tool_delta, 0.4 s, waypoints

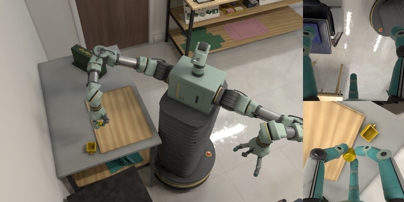R -284 1265 823, -2 100 -7, -97 -3 -23, 22, tips 0 -20 147, 10 6 144, -20 14 147. L 486 1157 572, 0 100 0, -86 0 52, 142, tips 0 82 147, 71 -41 147, -71 -41 147. Base. Camera 1467, 1 79 62, 100 -1 0

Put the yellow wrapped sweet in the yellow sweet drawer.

R517548588502501473485t500507498i500500500m507490496 L501500500 B500500500
